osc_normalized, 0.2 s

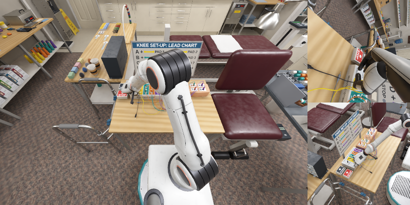R 630 331 114, 38 -27 -89, 36 93 -13, 2, tips 24 50 155, 25 85 157, 9 61 105, -14 57 94, -30 55 84. Base. Head 0 54. Camera 14 158 858, 58 0 -81, 0 -100 0

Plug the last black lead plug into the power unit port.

[-0.124, -0.040, -0.016, 0.068, 0.203, 0.066, 0.98, 0.000, 0.000, 0.000, 0.000, 0.000, 0.000, 0.000, 0.000, 0.000, 0.000, 0.000, 0.000, 0.000, 0.000, 0.000, 0.000, 0.000, 0.000, 0.000, 0.000]
